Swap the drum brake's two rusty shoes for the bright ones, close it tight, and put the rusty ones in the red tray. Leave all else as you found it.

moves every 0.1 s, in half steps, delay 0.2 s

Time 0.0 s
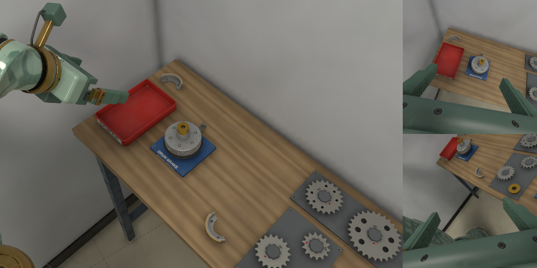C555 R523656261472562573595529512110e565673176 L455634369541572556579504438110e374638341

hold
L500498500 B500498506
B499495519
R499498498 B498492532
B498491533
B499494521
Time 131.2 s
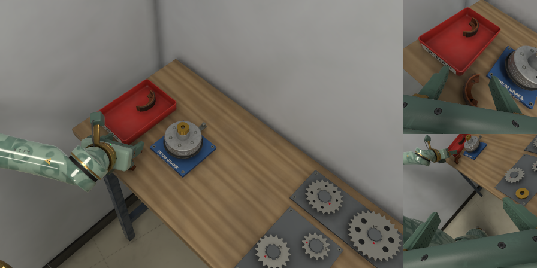C555 R520656265466562570594529520110e569673185 L454705381521564574596500473070e373650342

L498504496
hold
hold
L503516512500498500460
L506534524500498500460
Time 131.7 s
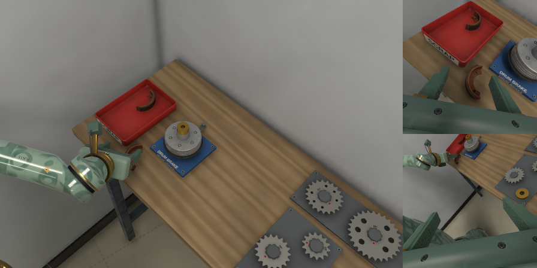C555 R520656265466562570594529520110e569672185 L454707379520564574597500474070e373650342

L503538518498498501465
L501530506
L500516500
hold
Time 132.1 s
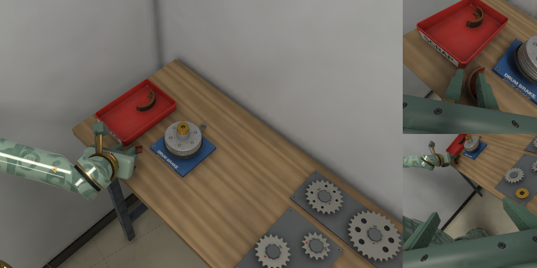C555 R520656266466562570594529520110e569672185 L455714383519565574597500475024e375655344

hold
hold
L500498500500500500476
hold
hold
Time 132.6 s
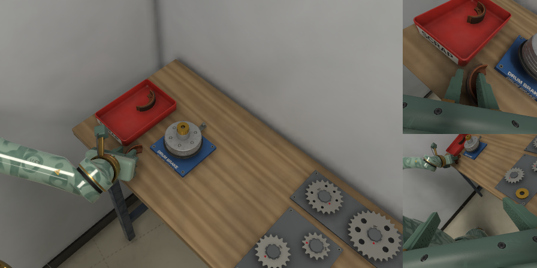C555 R520656265466562570594529520110e569672185 L455715383519565574597500475016e376655344

hold
hold
hold
L498474501
L496450506500502500500
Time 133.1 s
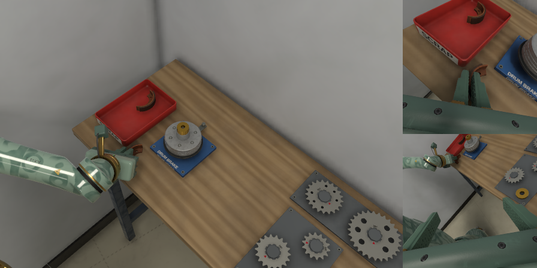C555 R520656265466562570594529520110e569673185 L455715383519565574597500475007e376655344

L492440523500506500500
L487442540501508502500e479466481
L481452563501510502500e478470479
L477464578502512499500e481474480
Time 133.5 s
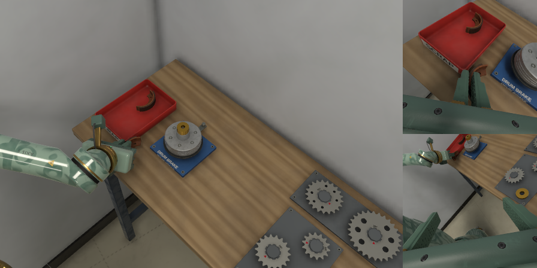C555 R520656265466562570594529520110e569673185 L453704388521565573596501472007e372648341

L477482582502512499500
L477500578501510502500
L480526561501508502500
L486544543500508500500
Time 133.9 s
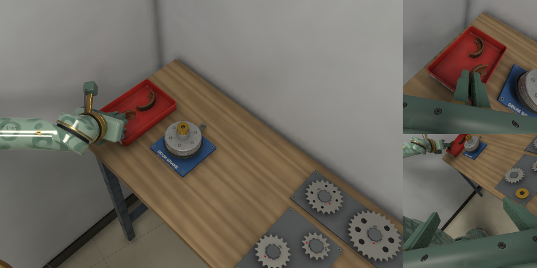C555 R520656265466562570594529520110e569672185 L449699403526565572593502465007e369645338

L491550525501506502500
L494550511501504502500
L497542503
L498530501
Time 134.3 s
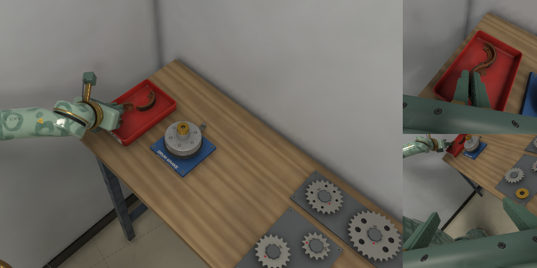C555 R520656266466562570594529520110e569672185 L446710412529565570591503459007e371648340

hold
L501504497
L499500498
hold
